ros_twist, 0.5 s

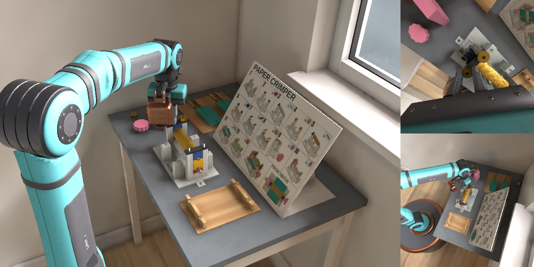R 539 258 139, 0 0 -100, 62 -79 0, 23. Camera -136 -617 903, 54 59 -60, 73 -68 0

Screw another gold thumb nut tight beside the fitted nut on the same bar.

twist: {linear: {x: 0.000, y: 0.000, z: 0.000}, angular: {x: 0.00, y: 0.00, z: 0.59}}
gripper: {position: 0.038}
